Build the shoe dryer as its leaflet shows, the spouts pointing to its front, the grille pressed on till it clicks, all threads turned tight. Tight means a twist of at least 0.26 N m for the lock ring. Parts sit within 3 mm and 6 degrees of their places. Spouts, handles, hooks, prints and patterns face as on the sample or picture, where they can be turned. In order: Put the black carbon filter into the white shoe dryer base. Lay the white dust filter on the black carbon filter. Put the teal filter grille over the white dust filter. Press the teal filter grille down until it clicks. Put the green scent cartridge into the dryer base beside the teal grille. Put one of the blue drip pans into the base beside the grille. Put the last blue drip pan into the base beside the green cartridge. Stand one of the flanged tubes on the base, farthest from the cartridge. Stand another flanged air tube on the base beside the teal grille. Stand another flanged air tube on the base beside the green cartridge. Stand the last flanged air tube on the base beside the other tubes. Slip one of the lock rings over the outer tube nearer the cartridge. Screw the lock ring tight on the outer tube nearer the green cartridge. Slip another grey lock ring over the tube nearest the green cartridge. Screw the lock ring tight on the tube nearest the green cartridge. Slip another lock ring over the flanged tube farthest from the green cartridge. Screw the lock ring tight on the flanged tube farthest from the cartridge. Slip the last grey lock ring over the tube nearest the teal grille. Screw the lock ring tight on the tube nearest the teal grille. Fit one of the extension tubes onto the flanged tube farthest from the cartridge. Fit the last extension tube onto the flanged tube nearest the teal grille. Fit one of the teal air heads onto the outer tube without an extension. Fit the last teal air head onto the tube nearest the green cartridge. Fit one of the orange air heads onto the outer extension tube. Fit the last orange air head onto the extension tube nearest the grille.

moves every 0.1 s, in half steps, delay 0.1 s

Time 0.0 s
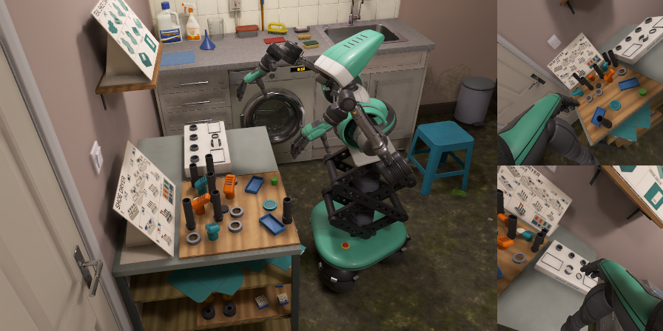C536 R491703660501600500400501497096t515488623i521606624m504606625r487607622l472604602e537683739 L542699543500600499600500503096t515512623i521394624m504394625r487393622l472396602e614718540

hold
Lm500502500
Li498500500m500519499r500511501l500502501
Li496500500m500544485r500542494l502524507
Li495500500m501554462r502563467l506554496
Lm502540457r503550448l507560468
Li498500500m502517470l505537455
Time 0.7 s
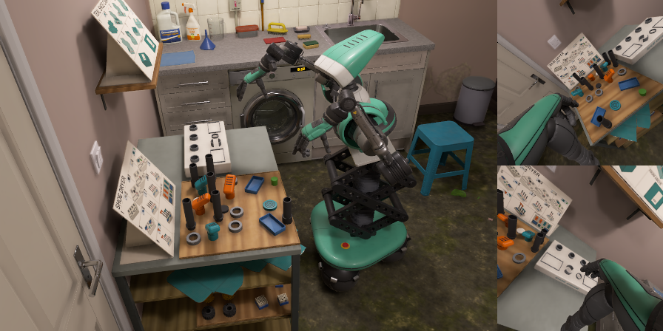C536 R491703660501600500400501497096t515488623i521606624m504606625r487607622l472604602e537683739 L542699543500600499600500503075t515512623i517395624m505448598r488451601l476439605e614718540

Lm501504488l501510465
Lm500501494l500500486
Li500501500m500500495r500499495l500499494
R499492508 Lt500494501i500506501
R496482525498500501500 Lt500489501i500511501
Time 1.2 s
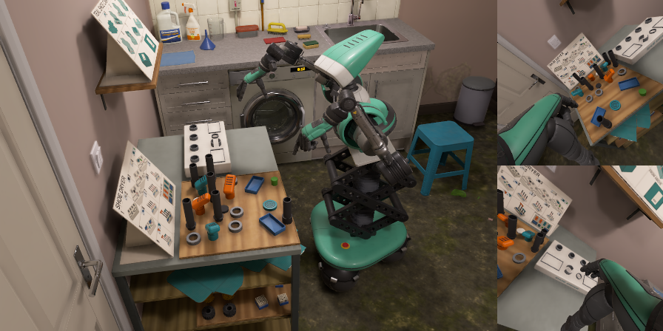C536 R491703660501600501400501497096t515488623i521606624m504606625r487607622l472604602e537683739 L542699543500600499600500503070t515512623i515396624m506457575r490460568l478461561e614718540

R492480550497500500500 Lt500488501i500514501
R491486576494500499500 L501498502t500487500i500514500
R496496595494500499500 Lt500489500i500506500
R502504608494500499500 Lt500494500i500504500
R511508609496500501500 Lt500497500i500504500
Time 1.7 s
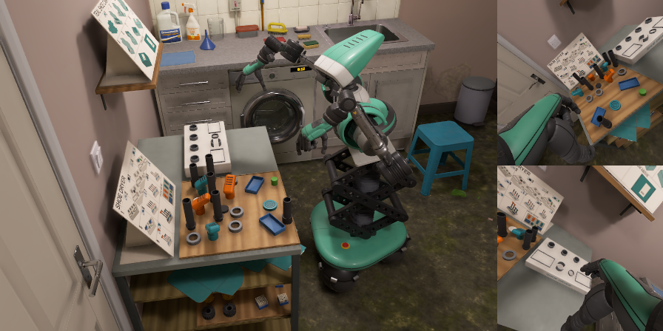C536 R489700677500600497400500497096t515488623i521606624m504606625r487607622l472604602e540686751 L542699543500600499600500503043t515493624i516413625m506456574r490460566l479461560e614718540

R518512609496500501500 Lt500492500i500511500m500500498r500500498l500500498
R524512607494500499500 Lt500497500i500503500m500501500r500500499l501500500
R530514605 Lt500501500i500497500m500500501r500500501
R535516601496500498500 Lt500503500r500500501l500500501
R539518600494500499500e577538575
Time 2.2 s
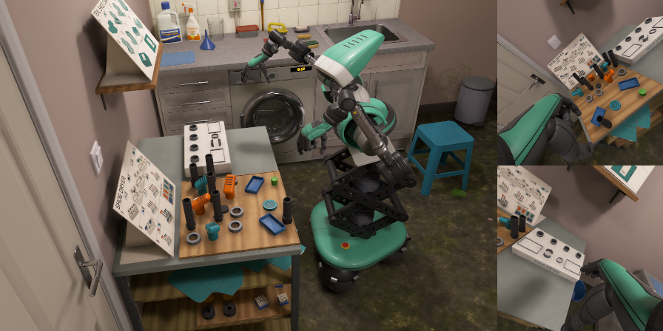C536 R495704704500600492400500497096t515488623i521606624m504606625r487607622l472604602e552696774 L542699543500600499600500503037t515490624i515417625m506457574r490460566l479461559e614718540

R545518598494500499500
R551518596494500499500
R556520590
R560522588496500498500
R565522584496500498500
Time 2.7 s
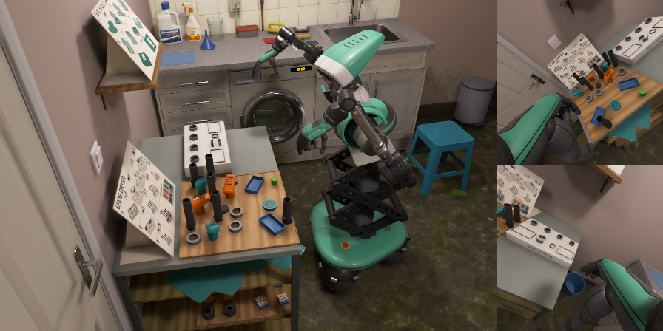C536 R508709728500599487400500497096t515488623i521606624m504606625r487607622l472604602e574707791 L542699544500600499600500503039t515491624i515416625m506456575r490460566l479461560e614718540

R571522582494500499500
R576526576494500499500
R578528569494500499500
R574534557496500498500e602556497
R565542544496500498500e592554487
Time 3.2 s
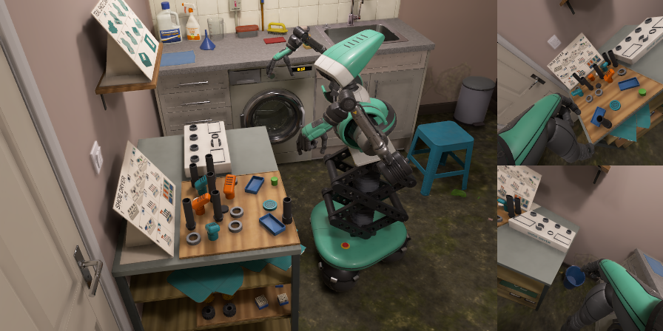C536 R527716748500598482400499497096t515488623i521606624m504606625r487607622l472604602e603720796 L542699544500600499600500503039t515491624i515416625m506456575r490460566l479461560e614718540

R545536527e565540487
R521518512e530518493
hold
hold
R497498500500500500500
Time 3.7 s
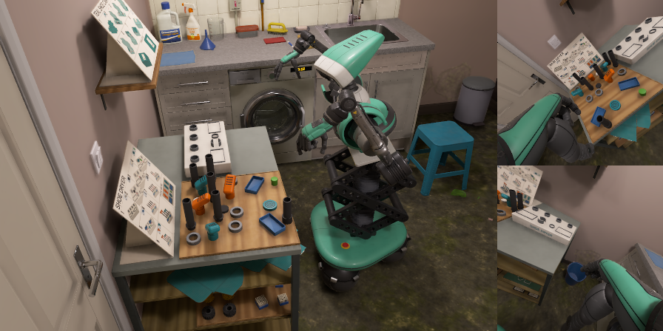C536 R535721752501598480400500497096t515488623i521606624m504606625r487607622l472604602e616728794 L542699543500600499600500503039t515491624i515416625m506456575r490460566l479461560e613719540

R500498500
hold
R501498502
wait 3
R501492502e509488498 L503494500e499498498
R503480500e525462497 L504480499e493490498
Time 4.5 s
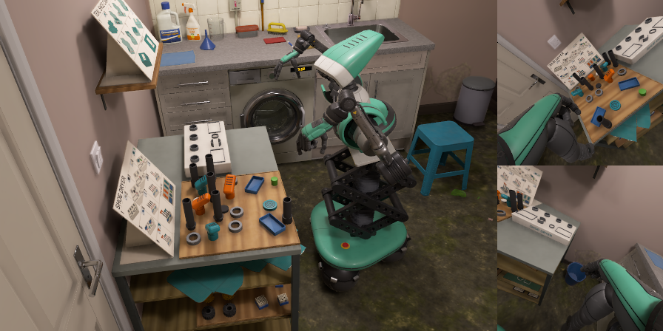C536 R535721752501598480400500497096t515488623i521606624m504606625r487607622l472604602e616728794 L542699543500600499600500503039t515491624i515416625m506456575r490460566l479461560e613718540

R504464499500500503500e535438497 L506462501500500503500e488478497
R504452499e530426497 L506452501e482468496
R503452500e524428499 L504452502e490462497
R502458499e522430499 L502456499e500456500
R500460500e520434500 L500458500e506456501
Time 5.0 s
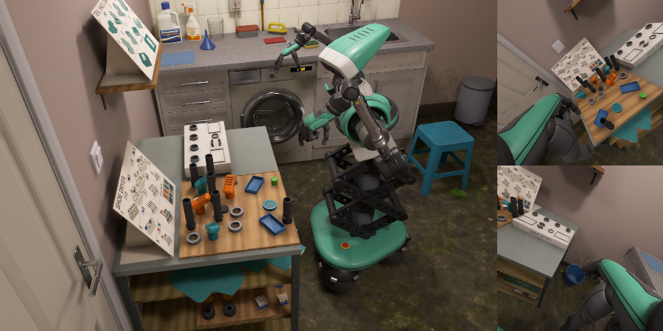C536 R535711752500598480400499497096t515488623i521606624m504606625r487607622l472604602e622714793 L543689544499600500600501503039t515491624i515416625m506456575r490460566l479461560e610713540

R500460500e517434500 L500460500e507456500
R500458500e517436500 L500458500e507454500
R500462500e516438501 L500462500e508456501
R498458501e513436501 L498458501e507454500
R497458500e513434501 L497456500e507452500
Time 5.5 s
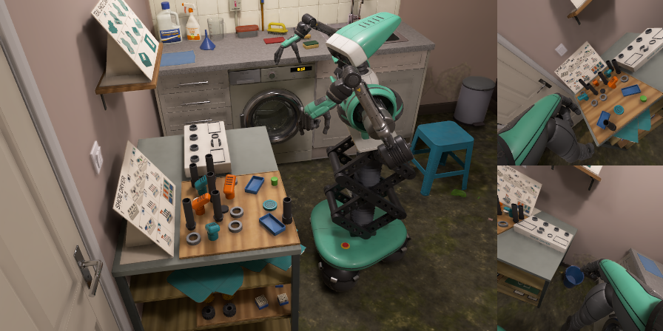C536 R535700752500598480400499497096t515488623i521606624m504606625r487607622l472604602e627697794 L543678544499600500600501502039t515491624i515416625m506456575r490460566l479461560e612701540

R497460500e513434501 L497460500e507454500
R498462501e514432499 L499464498499500498500e507456500
R498466501500500500500e516430498 L499466498e508458501
R498478501e516438495 L497478500e506472501
R499492498500500497500e512462496 L497492500500498500500e500490503
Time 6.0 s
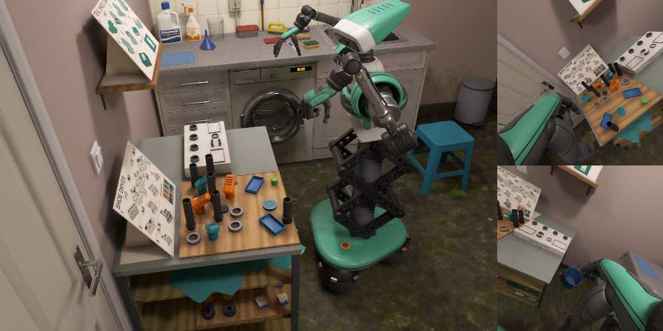C536 R535690752500598480400499497096t515488623i521606624m504606625r487607622l472604602e630680794 L543668543500600499600500502039t515491624i515416625m506456575r490460566l479461560e613689540

R499500498
R497500500500500500500
L498496501
hold
hold
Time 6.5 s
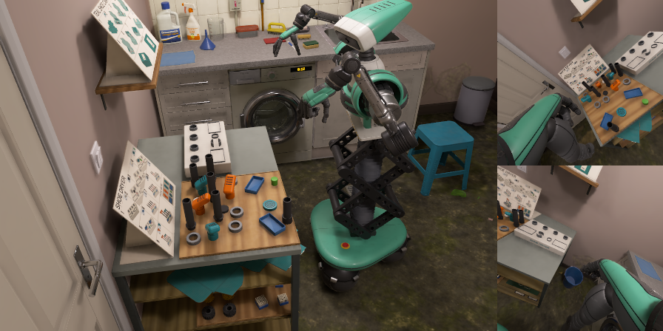C536 R534690752501598480400500497096t515488623i521606624m504606625r487607622l472604602e631675793 L542668543500600499600500503039t515491624i515416625m506456575r490460566l479461560e613688540

B505500501
B513499504
B523498506
B531497508
B537497510
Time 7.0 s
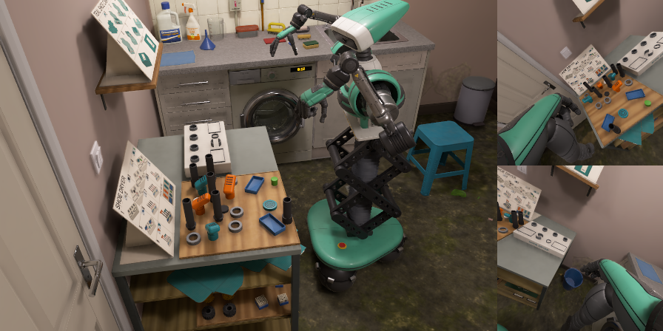C536 R528690752501598480400500495096t515488623i521606624m504606625r487607622l472604602e626675793 L539668543499600499600501504039t515491624i515416625m506456575r490460566l479461560e610688540

B541497512
B542497512
B542496511
B539496510
B535497510
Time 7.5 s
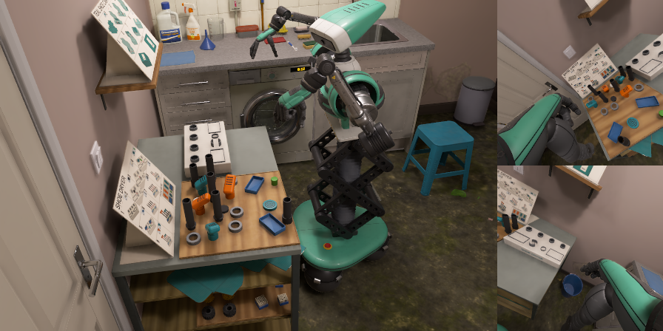C536 R503690748502598480400500491096t515488623i521606624m504606625r487607622l472604602e600675794 L521668540500600499600500508039t515491624i515416625m506456575r490460566l479461560e594688540

B529498508
B522499506
B512499503
hold
hold
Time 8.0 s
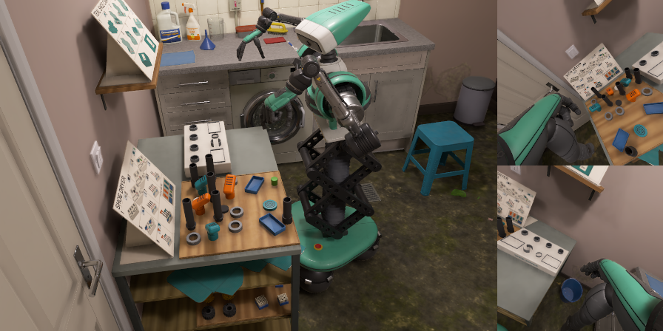C536 R489690746503598480401501489096t515488623i521606624m504606625r487607622l472604602e583675794 L512668538500600499599500510039t515491624i515416625m506456575r490460566l479461560e584688540

hold
hold
hold
hold
hold
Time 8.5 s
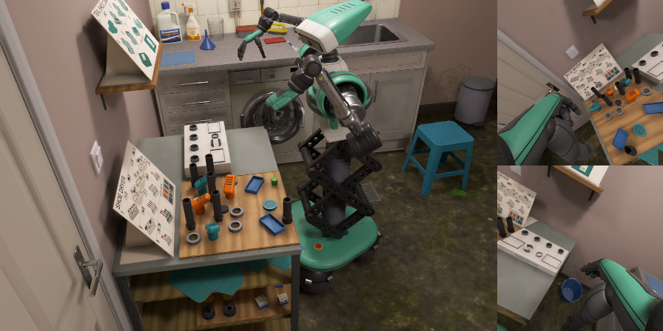C536 R490690746502598480401500489096t515488623i521606624m504606625r487607622l472604602e584675794 L513668539500600499599500510039t515491624i515416625m506456575r490460566l479461560e584688540

L500500500500498500500
L496504501503496500500
L488510501504494499500
L483514500504492499500
L480516500504492499500
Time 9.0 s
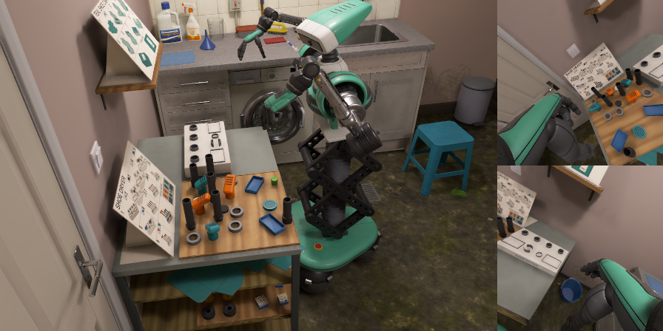C536 R490690747502598480401500489096t515488623i521606624m504606625r487607622l472604602e584675794 L511669539500600501599500514039t515491624i515416625m506456575r490460566l479461560e584688540

Re500500500 L476518501506490498500e490506500
L474522502507488500500e487508499
L470524503507486500500e490508500
L465530503509484498500e493508500
L462530503509482498500e490506500
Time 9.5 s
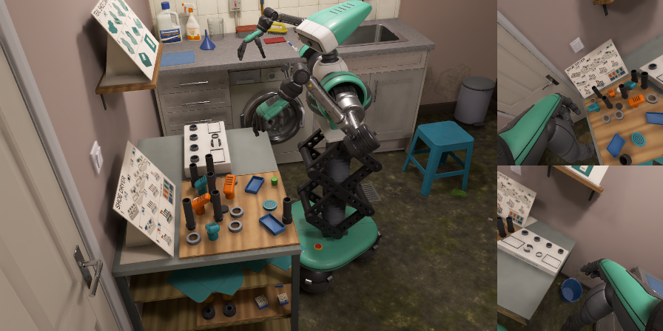C536 R490690747502598480401500489096t515488623i521606624m504606625r487607622l472604602e583676794 L504675540501600507597497524039t515491624i515416625m506456575r490460566l479461560e582689540

L459532505507482500500e483508500
L457538509507482500500e483512500
L456536510507482500500e483508500
L454542512507480500500e483506500
L451540514508480501500e483506500
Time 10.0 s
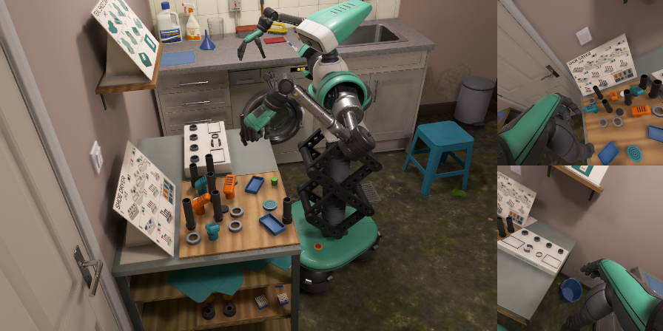C536 R490690747502598480401500489096t515488623i521606624m504606625r487607622l472604602e584675794 L493684542501599514592494538039t515491624i515416625m506456575r490460566l479461560e579691540

L452542516506480501500e481508501
L451542518506482501500e481506501
L451542521506482501500
L452544523506482501500e478502501
L452542523504482502500e481502501
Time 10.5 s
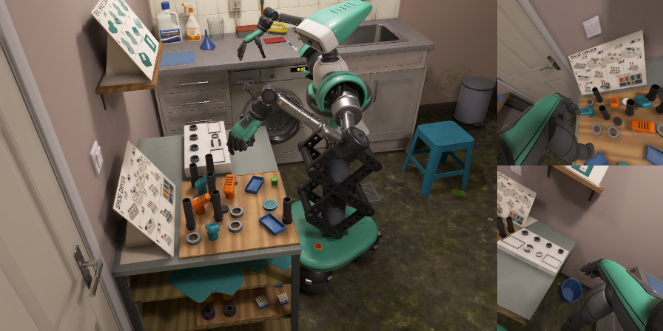C536 R490690747502598480401500489096t515488623i521606624m504606625r487607622l472604602e584675794 L480695547498598520584491553039t515491624i515416625m506456575r490460566l479461560e574692540

L457544522502484503500e481496501
L459542522501484504500e484496502
L461542521501484504500e484496502
L464536522501486504500e484492502
L467536519500486503500e486490501
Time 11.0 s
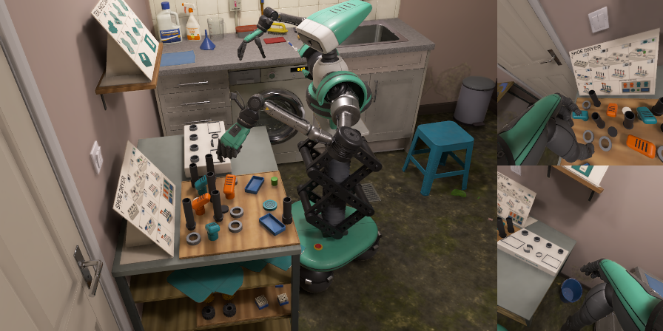C536 R490690747502598480401500489096t515488623i521606624m504606625r487607622l472604602e584675794 L468706554492597521575492565039t515491624i515416625m506456575r490460566l479461560e568691541

L471536519498486504500e484490502
L475534516498488504500e488492501
L478532514498490504500e493488500
L481528511499490506500e491490502
L483524510499490506500e491492502
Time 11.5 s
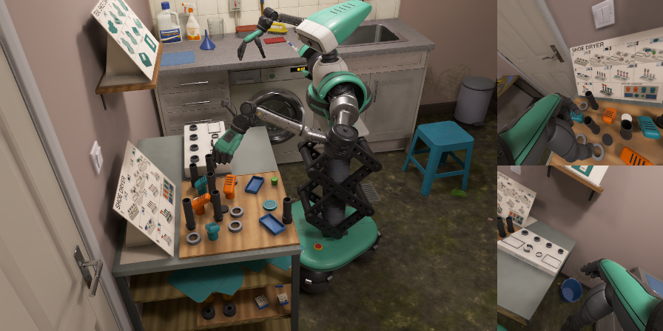C536 R490690747502598480401500489096t515488623i521606624m504606625r487607622l472604602e583675794 L462714558487597518569496573039t515491624i515416625m506456575r490460566l479461560e565689541

L486524508498492504500e491492502
L488522507500494503500e491490502
L491518504500494503500e496494501
L492516503500494503500e496494501
L494514502497496502500e496494501
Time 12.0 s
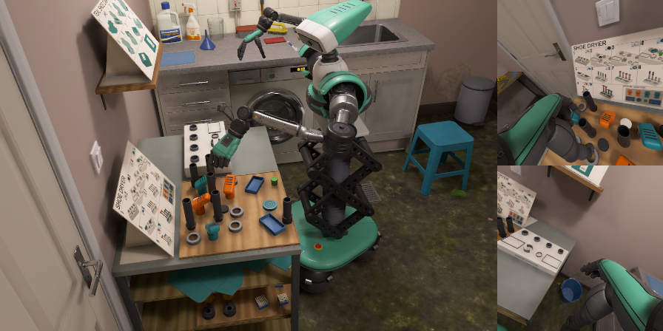C536 R490690747502598480401500489096t515488623i521606624m504606625r487607622l472604602e584675794 L458719560483597517564498577039t515491624i515416625m506456575r490460566l479461560e563687542

L496508501498496501500e496496501
L498506501e500498500
L500504500500498500500e500498500
hold
L500500500
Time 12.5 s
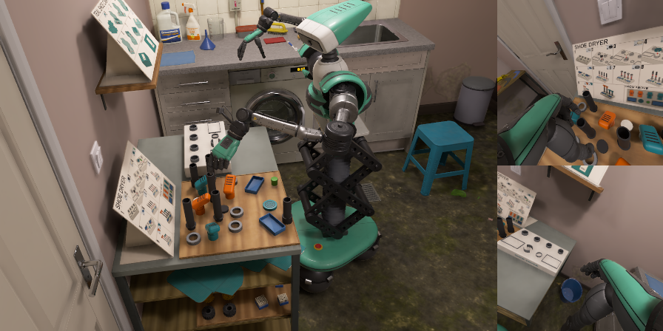C536 R490690747502598480401500489096t515488623i521606624m504606625r487607622l472604602e584675794 L457721560481597515562500579039t515491624i515416625m506456575r490460566l479461560e562686542

hold
hold
L516510495501488502500t500499500i500501500
L533522491501476502500
L542538489498468501500
L540548493500464500500
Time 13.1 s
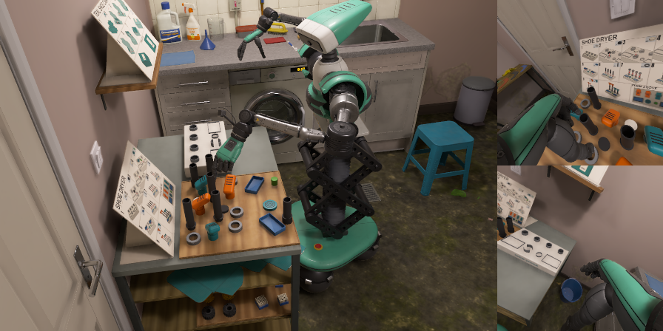C536 R490690747502598480401500489096t515488623i521606624m504606625r487607622l472604602e584675794 L461724558479597513553500585038t515490624i515416625m506456575r490460566l479461560e564686541

L534558499500462500500
L526560505500462500500
L518564511500462500500
L509564513500462500500
L497564517500462500500
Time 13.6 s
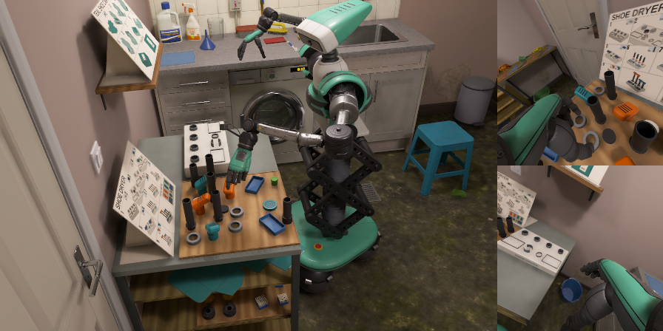C536 R490690747502598480401500489096t515488623i521606624m504606625r487607622l472604602e584675794 L468740559475597506522500598038t515490624i515417625m506456575r490460566l479461560e564689542

L487562517500462500500e440522520
L473558515500462500500e430522527
L464554509500462500500e425522533
L463552500499462498500
L467552492499462498500
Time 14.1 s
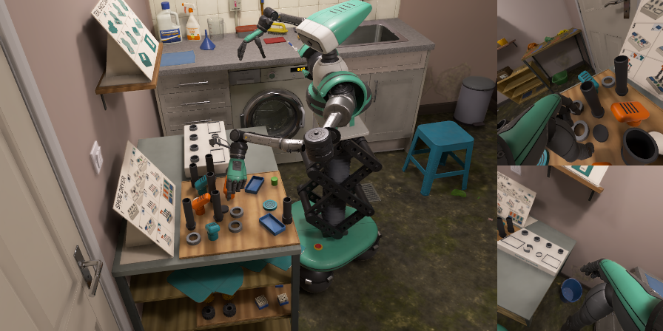C536 R490690747502598480401500489096t515488623i521606624m504606625r487607622l472604602e584675794 L463755562475597497488500599038t515490624i515417625m506456575r490460566l479461560e548695548

L478556491500468500500
L491556494500476500500
L498534497500488500500
L500512500500496500500
hold
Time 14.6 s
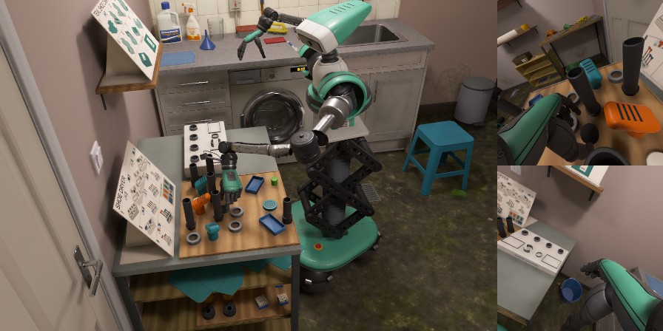C536 R490690747502598480401500489096t515488623i521606624m504606625r487607622l472604602e583676794 L459767560477597492467500594038t515490624i515417625m506456575r490460566l479461560e537701555

hold
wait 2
L495514504
L490526507t500498500i500503500
L490532507t500496500i500505500
L497528502t500496500i500505500
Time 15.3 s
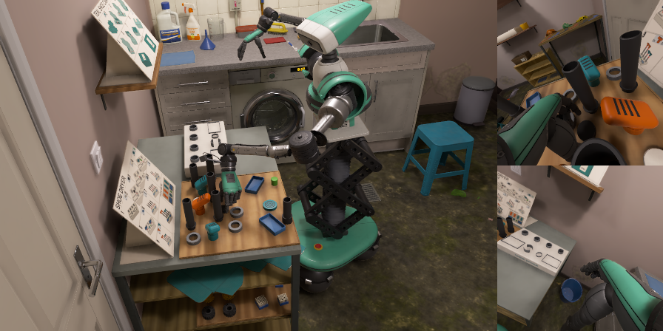C536 R490690747502598480401500489096t515488623i521606624m504606625r487607622l472604602e583676794 L457770561477597492467500594036t515489624i516418625m506456575r490460566l479461560e536703556

L501518502t500496500i500505500
Lt500496500i500505500
Li500504500
Lt499496500i499504500
Lt499496500i499504500
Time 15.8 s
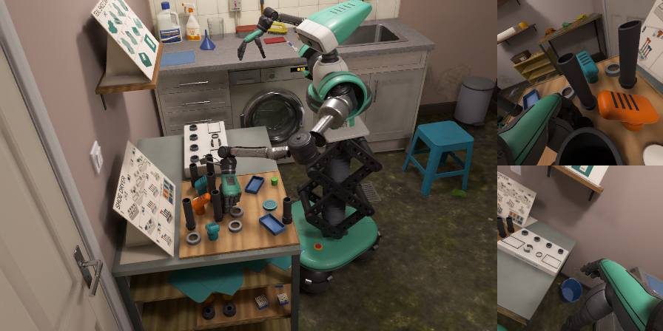C536 R490690747502598480401500489096t515488623i521606624m504606625r487607622l472604602e583675794 L457773562477597492467500594028t516484624i516426625m506456575r490460566l479461560e535704557

Lt499495500i499505500
Lt499495500i500505500
Lt499495500i500505500
Lt500496499i501503499m500500499
Lt500495499i501504499m500500497r500500498l500500498
L499498498t500493499i501505499r500500497
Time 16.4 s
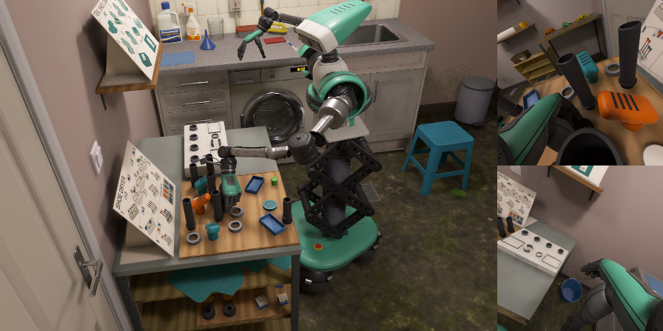C536 R490690747502598480401500489096t515488623i521606624m504606625r487607622l472604602e583676794 L457773562477597492467500594023t515482625i515430626m506457574r490460566l479461560e536704557

L500478500m500500497r500500497l501500497
L500452500m500500497r500500497
L501426504e504468489
L503410508503500500500t500495499i500506499m500500498r500499498l500499498e509464486
L505398514511502504500e517460480
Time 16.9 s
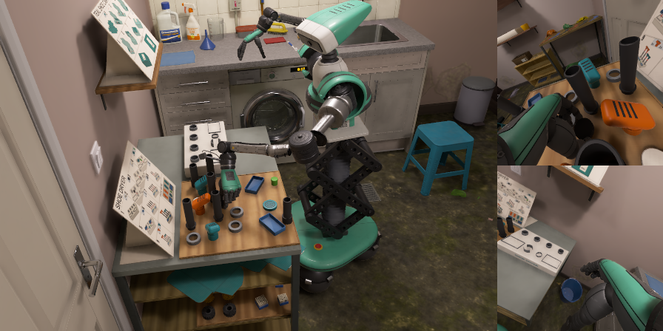C536 R490690746502598480401500489096t515488623i521606624m504606625r487607622l472604602e584675794 L458762562477597492467500594023t515481624i515430625m506456569r490460562l479461556e537699555

L507396520522504506500
L506394528528506507500
L507400540530508507500
L503408555528508507500
L498420568525508507500
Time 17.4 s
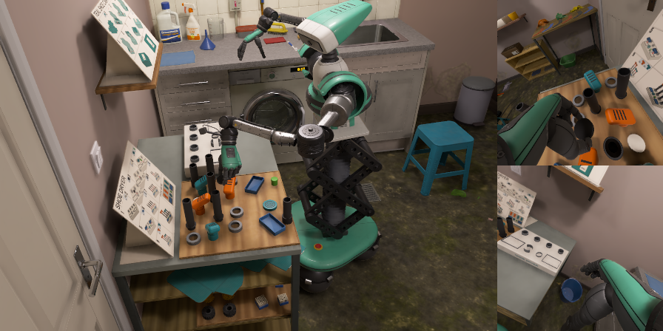C536 R490690746502598480401500489096t515488623i521606624m504606625r487607622l472604602e584675794 L459739569472595510471481594023t515481624i515430625m506456568r490459561l479460555e542693551

L490434584521508505500e475482513
L484450593517508503500e462484523
L478466601514508502500e452490533
L474478603511508502500
L471490606506508501500
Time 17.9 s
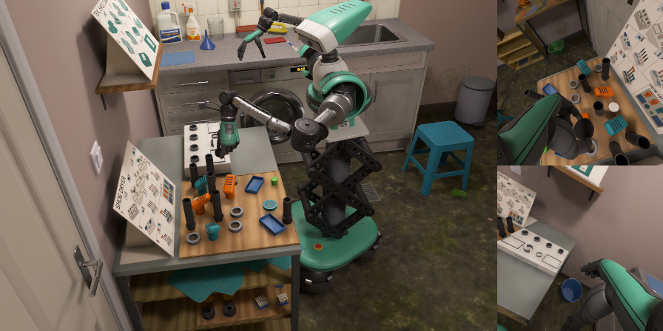C536 R490690747502598480401500489096t515488623i521606624m504606625r487607622l472604602e584675794 L457723591470591528479465591023t515481624i515430625m506456568r490459561l479460555e535689555

L467498607503510500500e438484558
L464506606497510500500e439478565
L464510603494508499500e441484571
L466520605490508500500e440496584
L464522603487508499500
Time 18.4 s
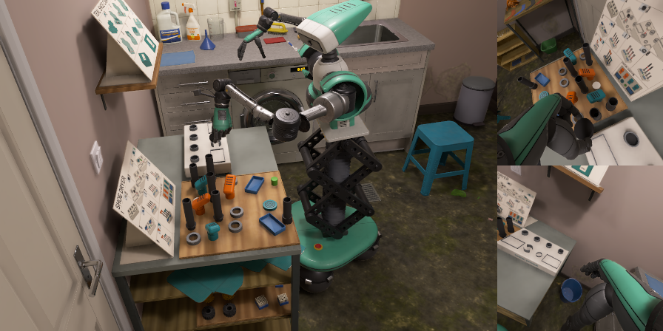C536 R490690747502598480401500489096t515488623i521606624m504606625r487607622l472604602e584675794 L449723618473591531486464592023t515481624i515430625m506456568r490459561l479460555e520686570

L466526605483508500500
L468532605480508500500
L471536606476508501500t501494499
L476540602470508500500e475500635
L486548599468508501500e486506639
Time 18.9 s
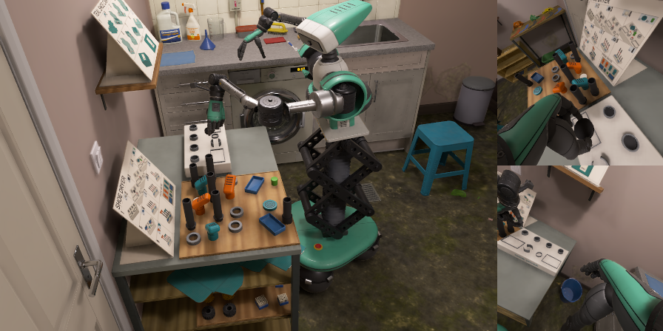C536 R490690747502598480401500489096t515488623i521606624m504606625r487607622l472604602e584675794 L441730645475595518492480598023t515481624i515430625m506456568r490459561l479460555e507686599

L499554593468508501500e503518632
L517564570478506501500e510536587
L529568543
L525566517
L514554502
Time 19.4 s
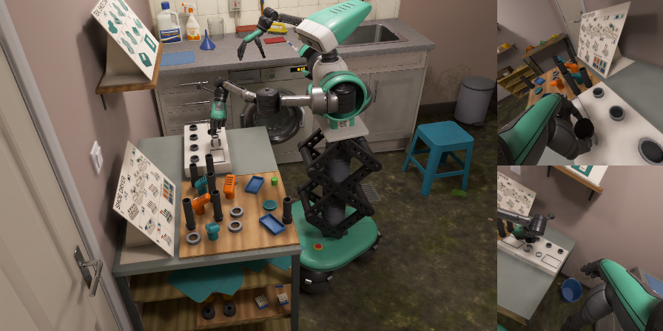C536 R490690747502598480401500489096t515488623i521606624m504606625r487607622l472604602e583675794 L442745664476597498497501600023t516481624i515430625m506456568r490459561l479460555e507692625

L504532499
L502512499
hold
hold
hold
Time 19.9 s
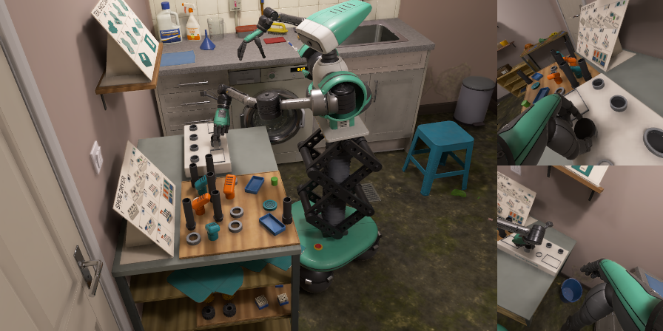C536 R490690747502598480401500489096t515488623i521606624m504606625r487607622l472604602e583675794 L444753665475597499497500600023t516481624i515430625m506456568r490459561l479460555e507696625

hold
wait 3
L502500499
L504502495498500501500
L502504493
L502506496498500501500
